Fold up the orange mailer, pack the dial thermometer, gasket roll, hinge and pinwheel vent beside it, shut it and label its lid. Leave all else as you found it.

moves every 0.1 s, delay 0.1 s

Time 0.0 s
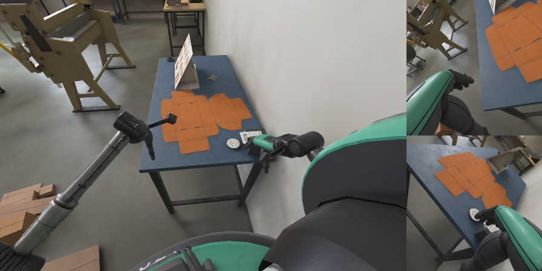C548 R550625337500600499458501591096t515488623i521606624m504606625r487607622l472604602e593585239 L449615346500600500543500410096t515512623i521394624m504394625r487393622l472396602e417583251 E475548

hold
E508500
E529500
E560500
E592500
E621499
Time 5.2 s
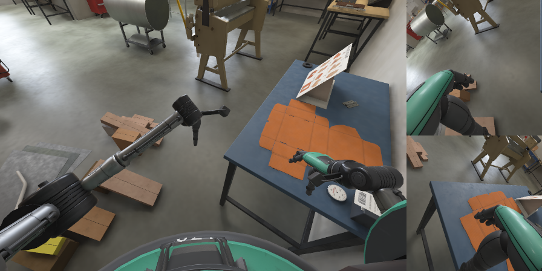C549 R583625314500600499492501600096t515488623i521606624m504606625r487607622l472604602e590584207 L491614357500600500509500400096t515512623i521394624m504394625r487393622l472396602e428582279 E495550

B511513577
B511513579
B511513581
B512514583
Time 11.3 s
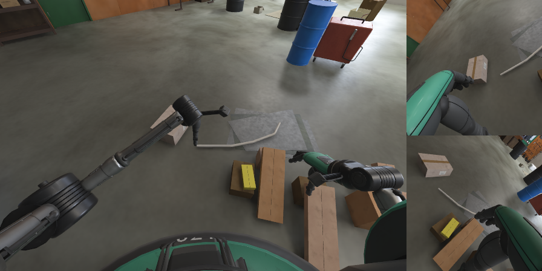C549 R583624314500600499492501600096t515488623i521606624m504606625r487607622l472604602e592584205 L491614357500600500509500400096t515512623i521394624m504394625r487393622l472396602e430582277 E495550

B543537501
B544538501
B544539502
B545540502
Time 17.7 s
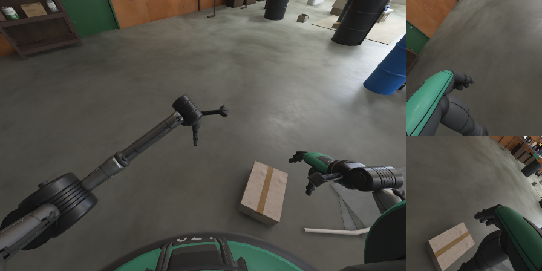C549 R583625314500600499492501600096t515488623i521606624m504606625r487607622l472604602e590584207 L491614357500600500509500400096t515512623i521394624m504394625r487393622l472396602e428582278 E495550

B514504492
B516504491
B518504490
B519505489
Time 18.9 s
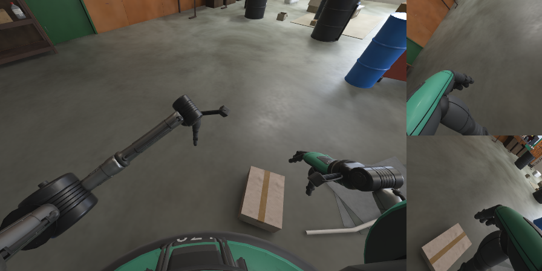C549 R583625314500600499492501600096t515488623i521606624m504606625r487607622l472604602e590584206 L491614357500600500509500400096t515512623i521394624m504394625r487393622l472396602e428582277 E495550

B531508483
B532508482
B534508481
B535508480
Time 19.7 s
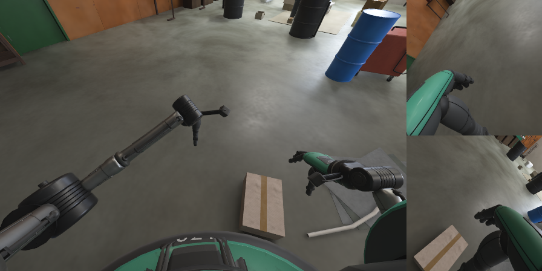C549 R583625314500600499492501600096t515488623i521606624m504606625r487607622l472604602e591584206 L491615357500600500509500400096t515512623i521394624m504394625r487393622l472396602e429582276 E495550

B540510478
B541510478
B542510477
B543510476
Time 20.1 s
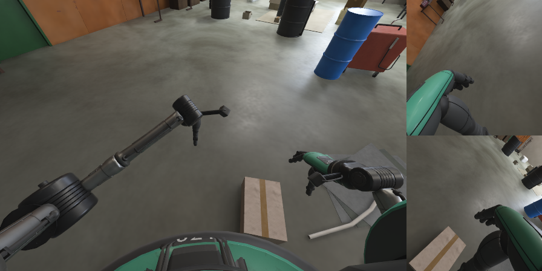C549 R583624314500600499492501600096t515488623i521606624m504606625r487607622l472604602e591584206 L491614357500600500509500400096t515512623i521394624m504394625r487393622l472396602e429582276 E495550

B543510476
B544510476
B544511475
B545511475
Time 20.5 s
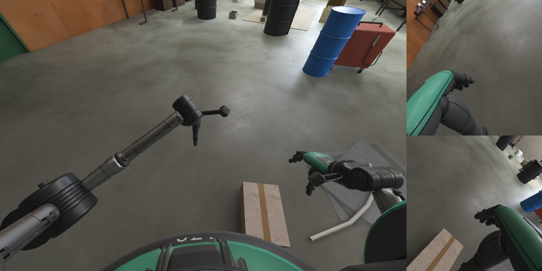C549 R583624314500600499492501600096t515488623i521606624m504606625r487607622l472604602e591584206 L491614357500600500509500400096t515512623i521394624m504394625r487393622l472396602e429582276 E495550

B546511475
B547511474
B547511473
B548511473
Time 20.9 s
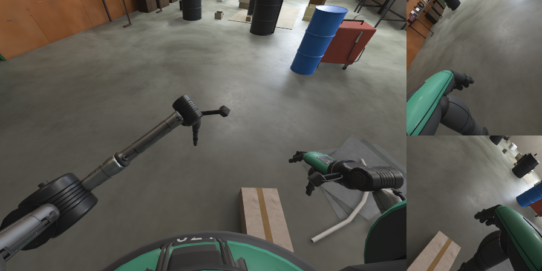C549 R583624314500600499492501600096t515488623i521606624m504606625r487607622l472604602e591584206 L491614357500600500509500400096t515512623i521394624m504394625r487393622l472396602e429582275 E495550

B548511474
B548512473
B549512473
B550512473
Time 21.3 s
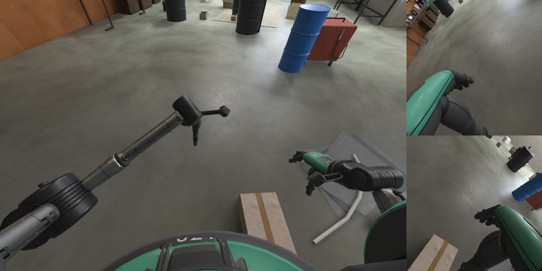C549 R583625314500600499492501600096t515488623i521606624m504606625r487607622l472604602e591584205 L491614357500600500509500400096t515512623i521394624m504394625r487393622l472396602e429582275 E495550

B550511473
B549511472
B549512472
B550512472
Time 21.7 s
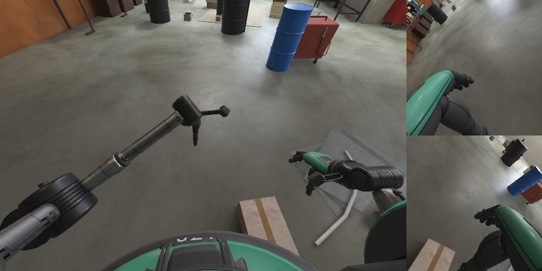C549 R583625314500600499492501600096t515488623i521606624m504606625r487607622l472604602e591584205 L491615357500600500509500400096t515512623i521394624m504394625r487393622l472396602e429582275 E495550

B550512472
B550512472
B550512472
B551512473
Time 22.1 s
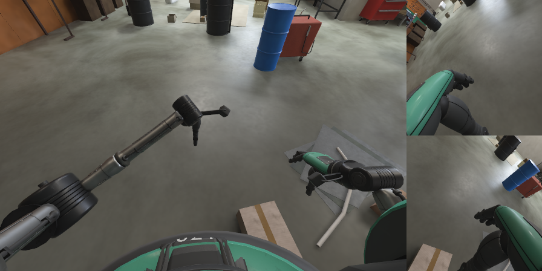C549 R583624314500600499492501600096t515488623i521606624m504606625r487607622l472604602e591584205 L491614357500600500509500400096t515512623i521394624m504394625r487393622l472396602e429582275 E495550

B550512473
B550511472
B549511472
B549512473
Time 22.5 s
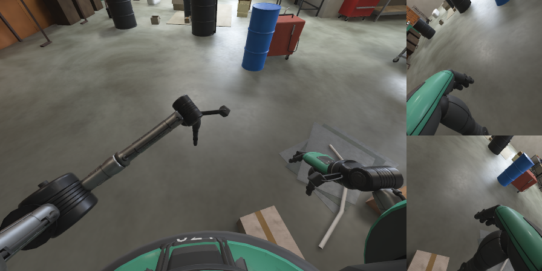C549 R583624314500600499492501600096t515488623i521606624m504606625r487607622l472604602e591584205 L491614357500600500509500400096t515512623i521394624m504394625r487393622l472396602e429582275 E495550

B549512473
B549511473
B548511473
B548511474
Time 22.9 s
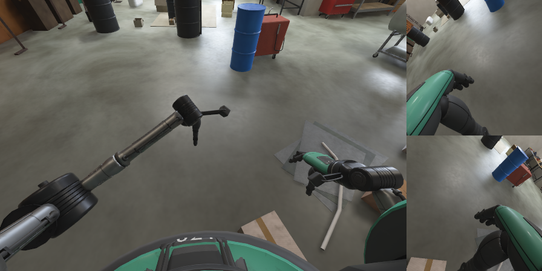C549 R583624314500600499492501600096t515488623i521606624m504606625r487607622l472604602e591584205 L491614357500600500509500400096t515512623i521394624m504394625r487393622l472396602e429582275 E495550

B547511474
B546511474
B546511474
B546511475
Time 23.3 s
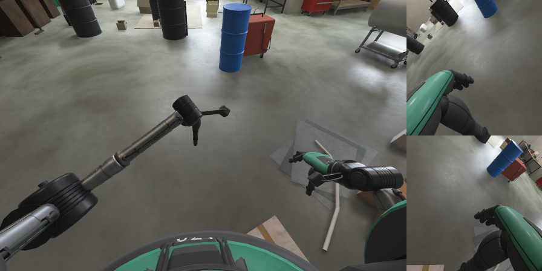C549 R583625314500600499492501600096t515488623i521606624m504606625r487607622l472604602e591584205 L491615357500600500509500400096t515512623i521394624m504394625r487393622l472396602e429582275 E495550

B545511475
B544511475
B543510476
B542510477
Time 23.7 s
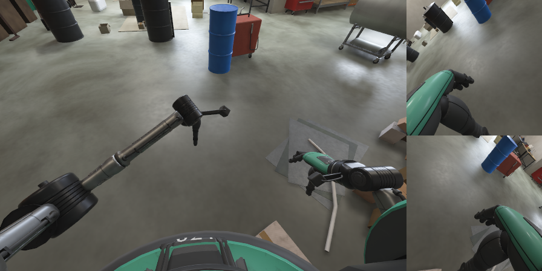C549 R583625314500600499492501600096t515488623i521606624m504606625r487607622l472604602e591584205 L491615357500600500509500400096t515512623i521394624m504394625r487393622l472396602e429582275 E495550

B542510477
B541510477
B540509478
B539509478
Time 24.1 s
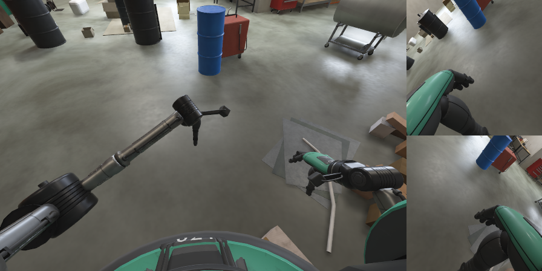C549 R583624314500600499492501600096t515488623i521606624m504606625r487607622l472604602e591584206 L491615357500600500509500400096t515512623i521394624m504394625r487393622l472396602e429582276 E495550

B538509479
B537509479
B536509480
B535509481
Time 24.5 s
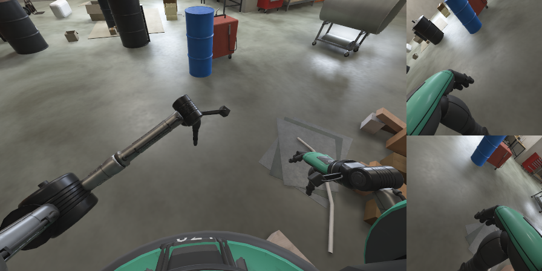C549 R583625314500600499492501600096t515488623i521606624m504606625r487607622l472604602e591584206 L491615357500600500509500400096t515512623i521394624m504394625r487393622l472396602e429582276 E495550

B533508482
B532508482
B531508482
B530507483
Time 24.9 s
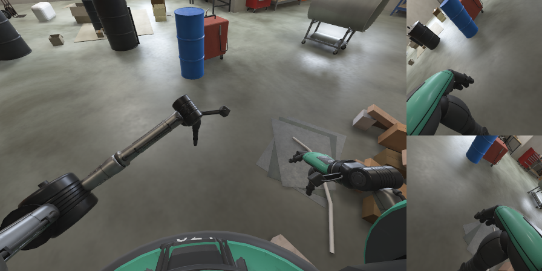C549 R583625314500600499492501600096t515488623i521606624m504606625r487607622l472604602e591584206 L491615357500600500509500400096t515512623i521394624m504394625r487393622l472396602e429582276 E495550

B529507484
B528507485
B526507486
B525506486
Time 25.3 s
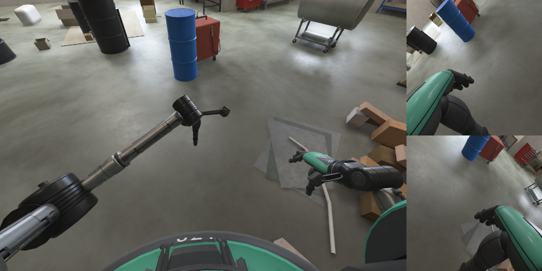C549 R583625314500600499492501600096t515488623i521606624m504606625r487607622l472604602e591584206 L491615357500600500509500400096t515512623i521394624m504394625r487393622l472396602e429582277 E495550

B523506487
B522505488
B521505488
B520505489
